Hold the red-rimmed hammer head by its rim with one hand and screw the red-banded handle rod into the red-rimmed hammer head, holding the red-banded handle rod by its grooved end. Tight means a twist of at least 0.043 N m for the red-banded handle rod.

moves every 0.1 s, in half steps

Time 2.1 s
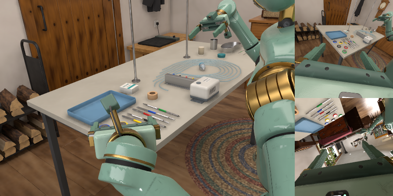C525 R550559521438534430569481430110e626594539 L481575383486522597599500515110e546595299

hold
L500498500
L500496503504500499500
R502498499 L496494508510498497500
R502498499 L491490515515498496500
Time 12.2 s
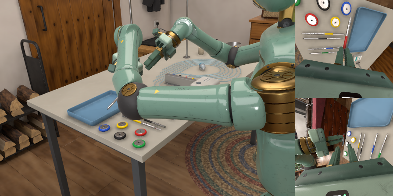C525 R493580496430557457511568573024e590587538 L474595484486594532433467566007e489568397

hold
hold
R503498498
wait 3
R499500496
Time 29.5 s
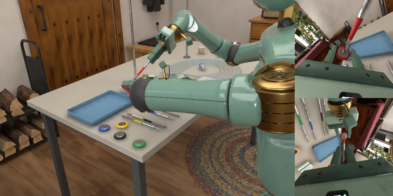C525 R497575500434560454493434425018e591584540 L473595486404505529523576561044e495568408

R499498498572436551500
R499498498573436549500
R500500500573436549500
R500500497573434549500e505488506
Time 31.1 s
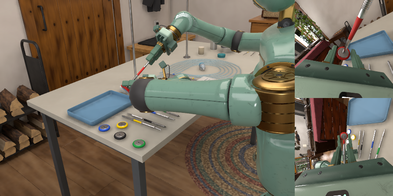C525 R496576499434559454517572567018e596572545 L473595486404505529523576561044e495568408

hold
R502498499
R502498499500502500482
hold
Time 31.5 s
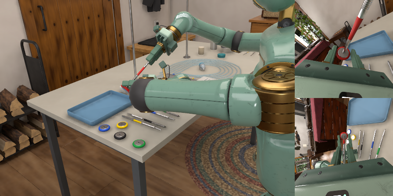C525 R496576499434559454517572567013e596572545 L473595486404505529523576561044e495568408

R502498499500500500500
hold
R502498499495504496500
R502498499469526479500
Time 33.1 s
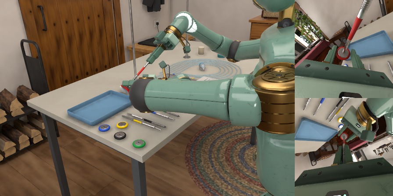C525 R496576499434560454534469411007e591582541 L473594486404505529523576561044e495568408

R500500497428564452500
R500500500428564452500
R500500500427566451500
R502498499427564451500
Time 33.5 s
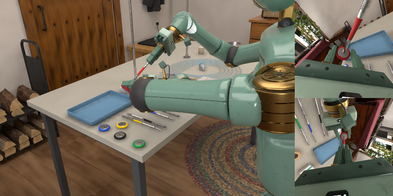C525 R496576499434559454473424441007e589587538 L473595487404506529523576561044e495568408

R502498499427564451500e484528479
R502500499428564449500
R500500497428564449500
R500500497428564449500
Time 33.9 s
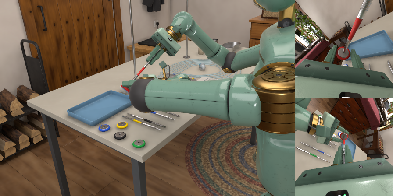C525 R496576499434559454430429510007e585592534 L473595486404506529523576561044e495568408

R502500499428564449500
R502500499428564449500
R500500497425564449500e477524470
R500500497427564451500e482518476
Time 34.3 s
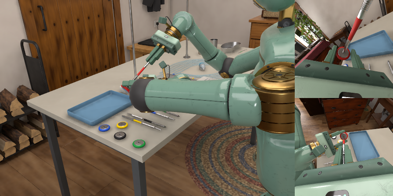C525 R496576499433559454434481573007e581597528 L473595486404505529523576561044e495568408

R500500497427564451500
R502500499427562451500
R500500497432558454500
R500500497457536470500
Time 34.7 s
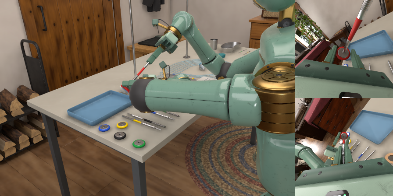C525 R496576499433559454480544587007e578600523 L473595486404505529522576561044e495568408

hold
hold
hold
R502500496500500500511
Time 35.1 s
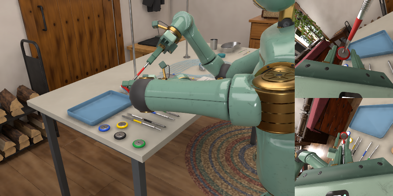C525 R496576499433559454486551585007e577600522 L473595486404505529522576561044e495568408

hold
R502498499
hold
R500498500517484512500
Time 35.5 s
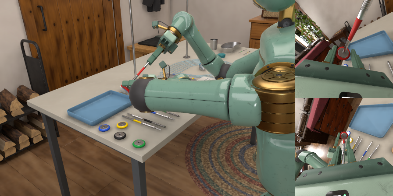C525 R496576499434559454485549586018e577601522 L473595486405505529523576561044e495568408

R500498500547458532500
R501498502567442544500
R503496500571436549500
R502498499572436551500
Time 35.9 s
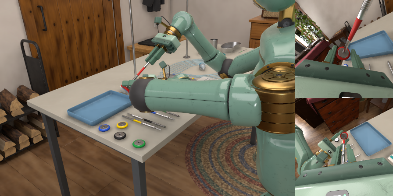C525 R496576499434559454439494579018e581597528 L473595486405505529523576561044e495568408

R502498499573436552500
R502496499572436551500
R503498500573436549500
R501498502573436549500
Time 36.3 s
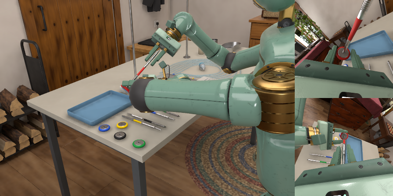C525 R496576499434559454427436523018e585592534 L473595486404505529523576561044e495568408

R500498500572434551500
R502498499572434551500
R502498499573436549500
R502496499573436549500e511484511
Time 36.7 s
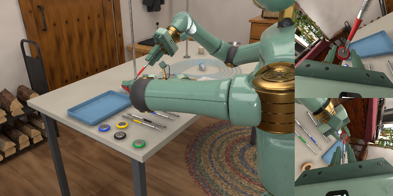C525 R496576499434560454463421451018e589586538 L473595486404505529523576561044e495568408

R502498499572436551500
R501498502572436551500
R501498502572436551500
R502498499572436551500
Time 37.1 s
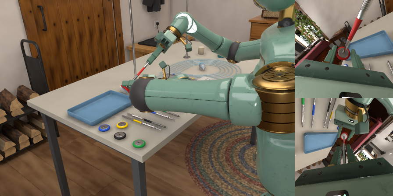C525 R496577499434559454523458412018e591582541 L473595487404505529523576561044e495568408

R502496499575434551500
R502498499573436549500
R502498499571436549500
R500498500573434549500
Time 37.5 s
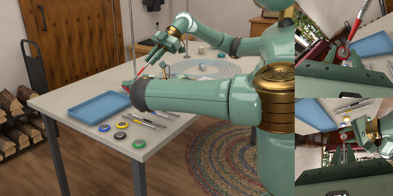C525 R496576499434559454569523431018e593578543 L473595486404505529523576561044e495568408

R500498500573436549500
R502498499572436551500
R502498499572436551500
R502498499573436549500
